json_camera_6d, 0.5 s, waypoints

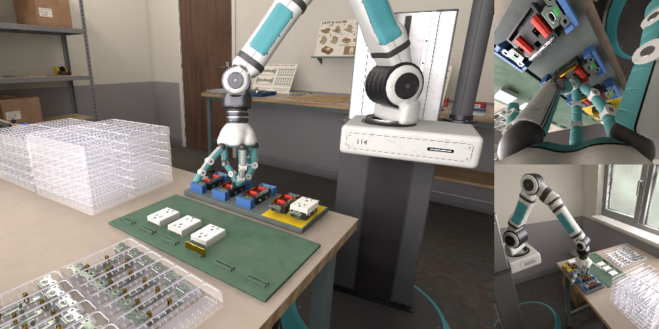R -25 40 867, 0 99 14, 81 8 -59, 5, tips 0 -4 145, 112 -37 129, 8 11 147, -8 11 147, -112 -37 129. Base. Camera 1103, 0 -95 -30
{"arm": {"position": [-0.025, 0.040, 0.867], "rotation": [0.591, -0.118, 0.798, 0.807, 0.083, -0.585], "gripper": 0.005, "thumb": [0.000, -0.004, 0.145], "index": [0.112, -0.037, 0.129], "middle": [0.008, 0.011, 0.147], "ring": [-0.008, 0.011, 0.147], "little": [-0.112, -0.037, 0.129]}, "base": [0.000, 0.000, 0.000]}

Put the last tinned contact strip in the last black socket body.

{"arm": {"position": [-0.027, 0.045, 0.866], "rotation": [0.591, -0.240, 0.770, 0.803, 0.081, -0.591], "gripper": 0.000, "thumb": [0.000, -0.006, 0.145], "index": [0.111, -0.036, 0.130], "middle": [0.006, 0.006, 0.144], "ring": [-0.006, 0.005, 0.145], "little": [-0.112, -0.037, 0.129]}, "base": [0.000, 0.000, 0.000]}
